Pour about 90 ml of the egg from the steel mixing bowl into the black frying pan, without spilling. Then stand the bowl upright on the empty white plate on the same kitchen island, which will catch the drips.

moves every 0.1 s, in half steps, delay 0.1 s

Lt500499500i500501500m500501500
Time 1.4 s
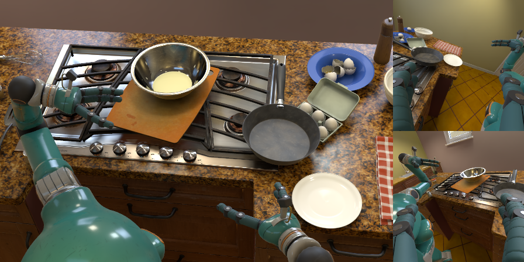C547 R517774448453523585588520543126t500425646i512574647m488574647e546833380 L431768521596525490497474404126t500575645i512426647m488426647e358821556

L499502506498500501500t500491500i500509500m500509500
L499506513496498501500t500488500i500512500m500512500
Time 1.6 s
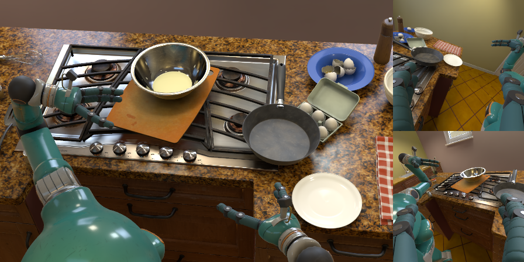C547 R517774448453523585588520543126t500425646i512574647m488574647e546833380 L431769521596526490497473404126t500573646i512429647m488429647e358822556

L498512526491494501500t500489500i500511500m500511500
L495518542486490505500t500492500i500511500m500511500
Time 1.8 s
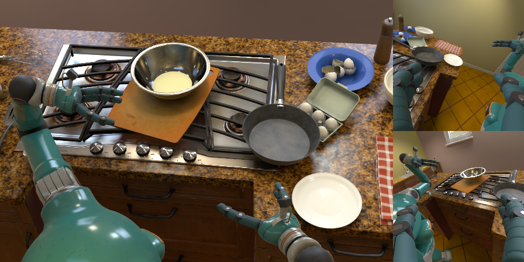C547 R517774448453523585588520543126t500425646i512574647m488574647e546833380 L431769523596525490498471404112t500565646i512436647m488436647e358822556

L493526561478488507500t500493500i500511500m500511500
L493534575474484508500t500494500i500511500m500511500
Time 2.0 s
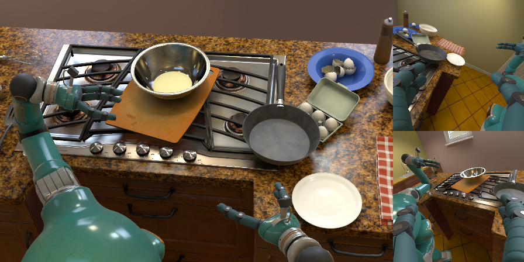C547 R517774448453523585588520543126t500425646i512574647m488574647e546833380 L430772528596527493502465406102t500561646i512442647m488442647e358825555

L492538585472482509500t500494500i500511500m500511500
L490540589471482510500t500494500i500511500m500511500
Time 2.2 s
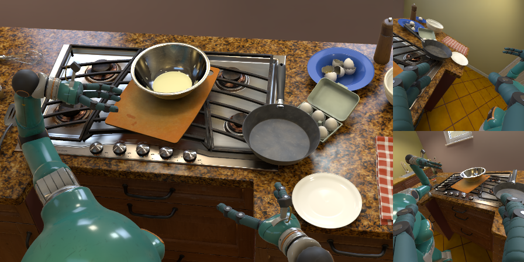C547 R517774448453523585588520543126t500425646i512574647m488574647e546833380 L430776537596529496509456411091t500557646i512448647m488448647e358830553

L489540590471482510500t500493500i500511500m500511500
L486544594468480510500t500492500i500511500m500511500
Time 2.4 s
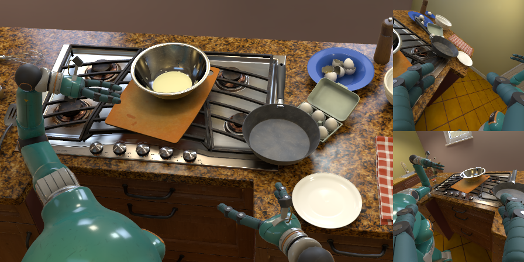C547 R518774448453523585588520543126t500425646i512574647m488574647e546833380 L429779545595532498515449415081t500553646i512455647m488455647e356833551

R493496504 L492500506500500500500t500491500i500512500m500512500
L495500506t500491500i500510500m500510500
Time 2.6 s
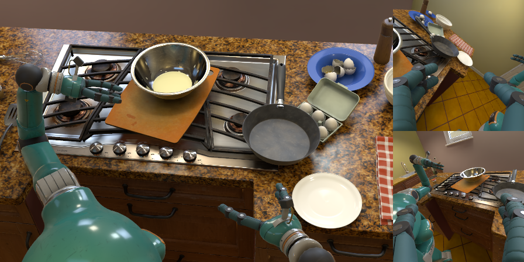C547 R518774448453523585588520543126t500425646i512574647m488574647e546833380 L429779544595532498515450415070t500549646i512461647m488461647e356833551

Lt500491500i500505500m500505500
Lt500491500i500504500m500504500
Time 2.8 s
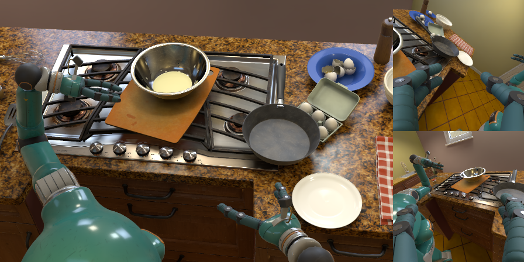C547 R517774448453523585588520543126t500425646i512574647m488574647e546833380 L429779545594533498515450415057t500542646i512468647m488468647e356833551

Lt500489500
L499496503t500498499i500504499m500504499
